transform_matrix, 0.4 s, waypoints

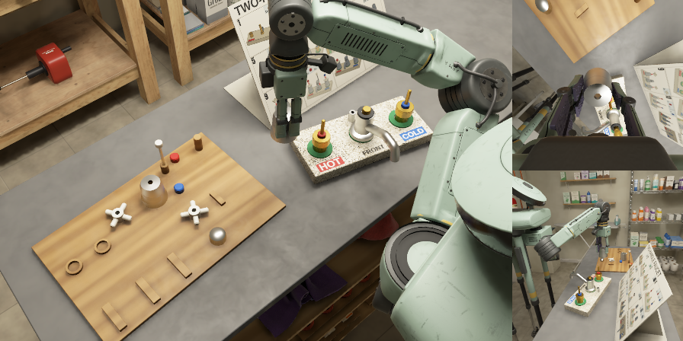R 593 -110 189, 0 0 -100, 77 -64 0, 46. Base. Camera 172 435 943, 40 -44 -80, -75 -66 -1
matrix: 0.642 0.767 0.004 0.593 0.767 -0.642 0.005 -0.110 0.006 0.000 -1.000 0.189; gripper: 0.046
base: 0.000 0.000 0.000

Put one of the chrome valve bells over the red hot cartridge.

matrix: 0.385 0.923 -0.002 0.565 0.923 -0.385 0.000 -0.203 -0.001 -0.002 -1.000 0.179; gripper: 0.037
